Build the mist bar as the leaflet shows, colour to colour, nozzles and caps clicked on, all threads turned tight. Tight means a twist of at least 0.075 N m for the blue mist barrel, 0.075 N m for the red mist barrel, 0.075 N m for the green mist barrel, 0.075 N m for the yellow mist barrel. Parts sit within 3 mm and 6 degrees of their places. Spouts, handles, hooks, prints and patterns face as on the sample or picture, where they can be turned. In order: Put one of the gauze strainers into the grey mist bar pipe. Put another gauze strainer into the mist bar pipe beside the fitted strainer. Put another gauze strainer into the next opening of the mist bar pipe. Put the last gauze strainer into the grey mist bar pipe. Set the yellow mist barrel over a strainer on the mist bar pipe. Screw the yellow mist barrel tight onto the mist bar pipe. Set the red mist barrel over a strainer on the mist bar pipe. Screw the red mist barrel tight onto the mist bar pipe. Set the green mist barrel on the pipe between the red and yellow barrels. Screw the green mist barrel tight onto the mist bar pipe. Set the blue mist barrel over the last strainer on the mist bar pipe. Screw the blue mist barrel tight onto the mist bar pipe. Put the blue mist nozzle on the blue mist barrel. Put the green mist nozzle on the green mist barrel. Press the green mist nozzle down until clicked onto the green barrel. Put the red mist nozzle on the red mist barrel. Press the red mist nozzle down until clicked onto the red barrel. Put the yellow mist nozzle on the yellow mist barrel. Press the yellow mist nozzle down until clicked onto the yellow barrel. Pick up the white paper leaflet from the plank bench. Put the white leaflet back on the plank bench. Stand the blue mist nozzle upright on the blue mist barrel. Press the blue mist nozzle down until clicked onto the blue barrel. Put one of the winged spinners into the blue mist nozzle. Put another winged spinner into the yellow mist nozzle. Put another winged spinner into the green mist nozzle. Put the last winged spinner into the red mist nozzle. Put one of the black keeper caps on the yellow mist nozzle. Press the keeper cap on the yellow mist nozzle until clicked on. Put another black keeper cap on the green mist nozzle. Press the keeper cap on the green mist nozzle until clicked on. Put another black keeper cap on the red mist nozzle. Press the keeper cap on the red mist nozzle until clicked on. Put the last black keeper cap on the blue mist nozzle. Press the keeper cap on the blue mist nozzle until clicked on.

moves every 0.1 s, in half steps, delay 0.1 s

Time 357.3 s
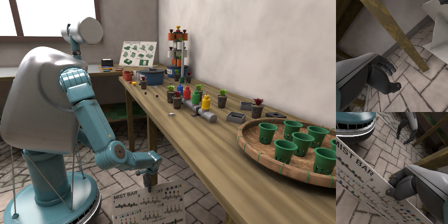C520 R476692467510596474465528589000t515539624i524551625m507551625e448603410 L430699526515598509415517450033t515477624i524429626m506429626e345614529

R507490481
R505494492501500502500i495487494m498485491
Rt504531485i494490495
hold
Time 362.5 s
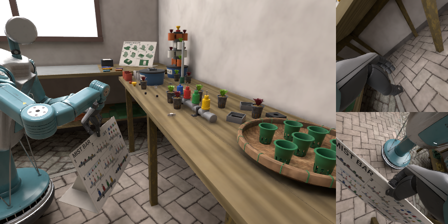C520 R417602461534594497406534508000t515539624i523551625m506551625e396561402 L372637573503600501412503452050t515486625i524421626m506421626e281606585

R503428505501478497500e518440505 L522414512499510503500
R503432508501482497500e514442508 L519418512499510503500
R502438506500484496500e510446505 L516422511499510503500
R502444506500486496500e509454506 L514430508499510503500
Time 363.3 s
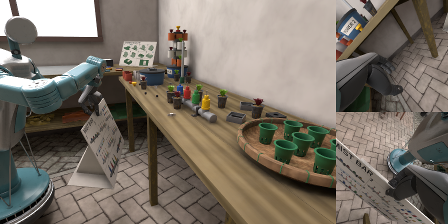C520 R418581463537593504408538489000t515539624i523551625m508551625e400543404 L378608577500600500406500465050t515486625i524421626m506421626e300600594

L500474500500506500500
L500484500500506500500
R498498501 L500492500
Ri496483491m498486492
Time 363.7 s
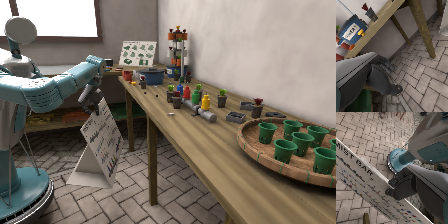C520 R418581463537593504408538490000t515539624i523551625m506550624e400543404 L378604577500600500405500469050t515486625i524421626m506421626e302599595

hold
hold
R500496500 L500498500
R500490500e497496499 L500494500e499494498
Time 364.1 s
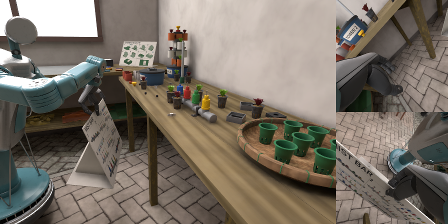C520 R418581463537593504408538490000t515539624i523550625m507551625e400543404 L378604577500600500405500469050t515486625i524421626m506421626e302599595

R500482500502500499500i496484492m498485490e496492500 L500486500e497486495
R497476499e492484503 L499478498e496478493
R497472499e492478503 L499472498e494472494
R499466498i497481491m499487493e490470504 L500468500e494466494
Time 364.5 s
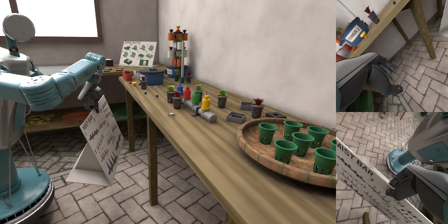C520 R417576463538593504408538490000t514539624i520551625m505550624e399540404 L378599577500600500405500469050t515486625i524421626m506421626e301594594

R499458498e489462505 L498462501e491460494
R498452501e487456506 L498454501e493454493
R498448501501500497500i495484492m497485491e487454506 L500448500501500497500e496450493
R500444500t503531484i495487493m496484489e487452506 L500446500e498450494
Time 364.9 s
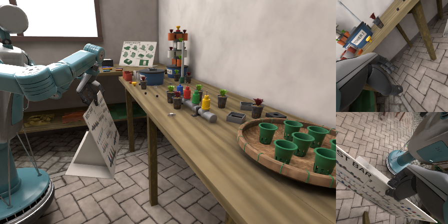C520 R417568463538593504408538490000t515538624i524549625m508551625e397533405 L377591577500600500405500469050t515486625i524421626m506421626e300587593

R500450500i495489494m497483489e487454506 L499452498e496452493
R498454501e487456506 L500456500e496452493
R497458499i496487494m498485491e487456506 L500458500e495454492
R500456500i497483491m499487492e486456504 L500458500e493454493
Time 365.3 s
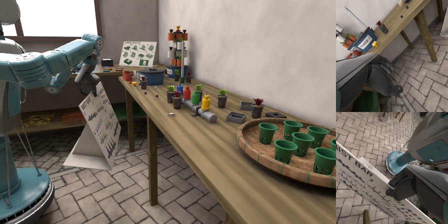C520 R417556463538592504408538490000t515539624i523551625m506550624e393521407 L378579577501600500405501469050t515486625i524421626m506421626e299574591

R500456500e487454506 L500458500e493454493
R499454498i495483492e487454506 L498458501e493454493
R499454498m498486491e487454506 L498456501e494454494
R498456501e487456506 L500458500e494454494
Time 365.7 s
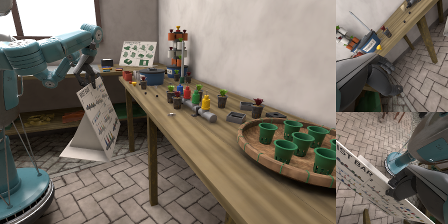C520 R417547463538592504408539490000t515539624i525549625m507551625e390511408 L377570577501600500405501469050t515486625i524421626m506421626e298564590

R498460501i495488494e487456506 L500462500e493454493
R500456500t505532484i495490495m499486492e487454506 L499460498e493454493
R500456500e487454506 L499458498e495454492
R500458500i496485492e487454506 L500460500e493454493
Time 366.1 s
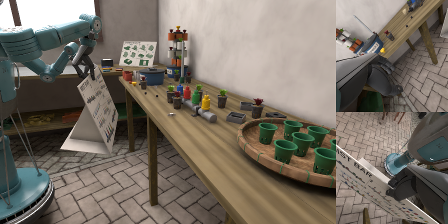C520 R417538463538592505408539490000t515539624i522552625m507551624e388501409 L377561577501600500405501469050t515486625i524421626m506421626e297554588

R500456500t504530485i496482491m498485491e487454506 L500458500e496452493
R498456501e488454508 L500456500e496452493
R498454501i495485493e488452508 L500456500e496452493
R500454500t504531484i495487494m500487493e489452505 L498458501e494452494
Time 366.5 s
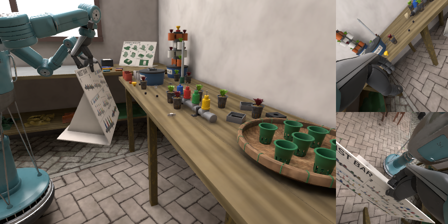C520 R417529463538592504408538490000t515538624i525549625m505551625e385492411 L378552577501600500405501469050t515486625i524421626m506421626e296543587

R500456500i495489494m500488493e489454505 L498460501e494454494
R500460500i495486493m501489494e490456506 L500460500e496456493
R500460500i497482491m500488493e490458506 L500462500e496456493
R499456498i495484493m497485491e490456506 L500458500e496454493
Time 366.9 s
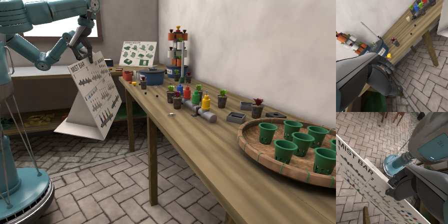C520 R417521463538592504408538490000t517539624i527551625m507550624e384484412 L378544577501600500405501469050t515486625i524421626m506421626e295536586

R497456499i494489495m498485491e490454506 L500458500e496454493
R498456501i497484492m499485491e491452508 L500458500500500500500e497454495
R500458500t505530485i498481490e491454508 L500462500e497456495
R500458500i496483492m500487493e491456508 L500460500e498456494
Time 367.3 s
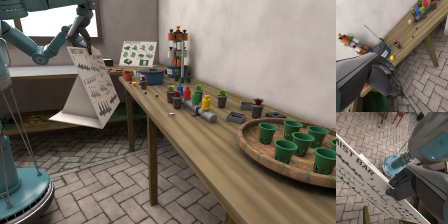C520 R417511463538592504408538490000t515539624i523551625m504550624e381472413 L378534577501600500405501469050t515486625i524421626m506421626e294524584

R500460500i496484492m501490494e491456508 L500462500e496456493
R500456500500500500500t503531484i495486493m501490495e491454508 L498458501e497454495
R500456500i495487493m499487493e491454508 L498458501e497454495
R498458501i495488494m497484490e493456507 L500460500e498456494
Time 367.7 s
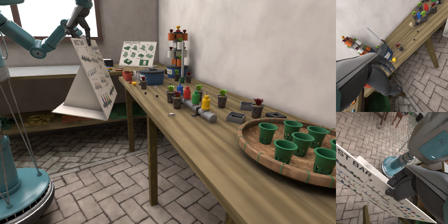C520 R418503463538592504408538490000t516539624i526549625m508551625e379465415 L377526577501600500405501469050t515486625i524421626m506421626e293516583

R498458501i494490495e493456507 L500460500e498456494
R500458500e493456507 L500460500e498456494
R500458500i495489495m499485491e492456505 L500460500e498456494
R500458500i496485493m499487493e492456505 L500462500e498456494
